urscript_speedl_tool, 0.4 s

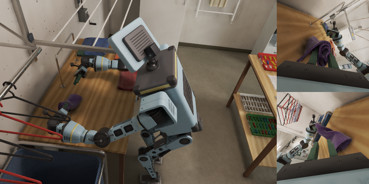R -399 1091 1230, -17 18 -97, -62 74 25, 29. L -427 1100 994, 5 20 98, 67 -74 11, 29. Base. Camera 1994, 4 69 73, 100 -6 0

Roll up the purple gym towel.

speedl(in_tool([-0.006, 0.004, 0.001, -0.03, -0.06, -0.61]), a=5) # right
rq_move(189) # right
speedl(in_tool([-0.007, -0.004, 0.000, 0.02, -0.05, 0.63]), a=5) # left
rq_move(188) # left
set_base([0.000, 0.000, 0.000])
